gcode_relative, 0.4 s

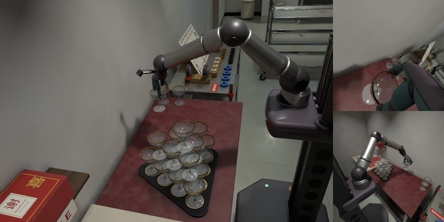R 686 -44 252, 0 0 -100, 49 -87 0, 76, tips 15 3 125, 24 96 127, 6 93 125, -10 42 56, -22 42 51. Base. Camera 242 1113 960, 28 -78 -56, -96 -27 -9

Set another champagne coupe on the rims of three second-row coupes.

G91 G1 X-35.6 Y78.6 Z35.6 A0.0 B0.2 C-4.1 S61.3
